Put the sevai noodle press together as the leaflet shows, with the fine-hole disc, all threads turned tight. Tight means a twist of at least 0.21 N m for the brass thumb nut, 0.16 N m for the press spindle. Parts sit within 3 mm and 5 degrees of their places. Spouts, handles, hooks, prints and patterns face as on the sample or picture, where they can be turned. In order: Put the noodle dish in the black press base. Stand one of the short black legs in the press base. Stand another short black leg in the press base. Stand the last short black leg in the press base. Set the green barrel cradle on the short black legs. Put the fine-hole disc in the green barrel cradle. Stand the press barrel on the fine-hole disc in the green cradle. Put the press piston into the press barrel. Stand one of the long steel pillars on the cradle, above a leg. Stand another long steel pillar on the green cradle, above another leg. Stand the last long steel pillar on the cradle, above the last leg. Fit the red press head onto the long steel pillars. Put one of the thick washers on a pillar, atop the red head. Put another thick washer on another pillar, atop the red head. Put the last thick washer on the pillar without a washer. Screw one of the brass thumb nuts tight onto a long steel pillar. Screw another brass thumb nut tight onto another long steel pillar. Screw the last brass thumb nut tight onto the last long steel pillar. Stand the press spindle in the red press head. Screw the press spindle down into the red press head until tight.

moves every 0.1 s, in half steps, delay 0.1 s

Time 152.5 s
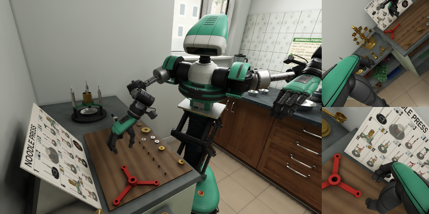C523 R468608375499600502415501448048t515516624i524578625m506578625r490540566l479539560e471571470 L612556375501600500590499543096t515512623i521394624m504394625r487393622l472396602e681532447

R559550414498498501500e581490430
R546554430
R529552455
R513538479
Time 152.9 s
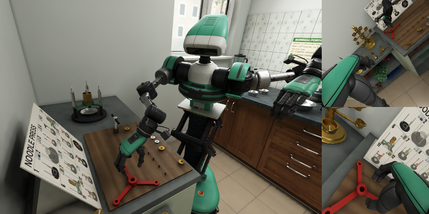C523 R477618360499600502415500447048t515516624i524578625m506578625r490540566l479539560e486570458 L612556375501600500590499543096t515512623i521394624m504394625r487393622l472396602e681532447

R502522495
hold
R498500501
hold
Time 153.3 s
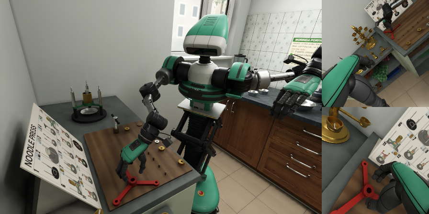C523 R478620359499600501415499447048t515516624i524578625m506578625r490540566l479539560e487571457 L612556375501600500590499543096t515512623i521394624m504394625r487393622l472396602e681532447

hold
hold
hold
R498500501
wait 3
R499514503
R499528503t500503500i500497500m500497500
